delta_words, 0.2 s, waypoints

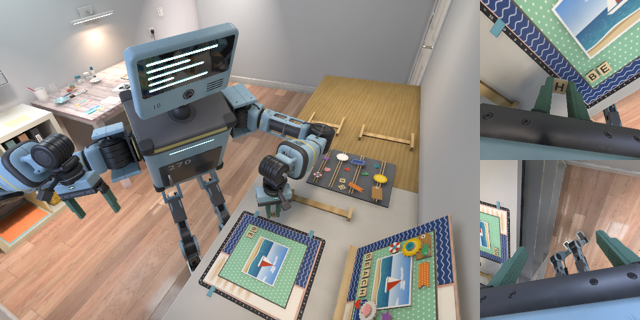R -453 573 504, 21 97 -13, -98 22 4, 110. L 66 739 601, 0 100 1, -99 0 -11, 22. Base. Camera 819, -4 63 77, 100 7 0

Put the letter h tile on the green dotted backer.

R right 0 tipaway 0 L left 47 down 5 near 43 tipnear 1 ccw 22 close 6 B500500500
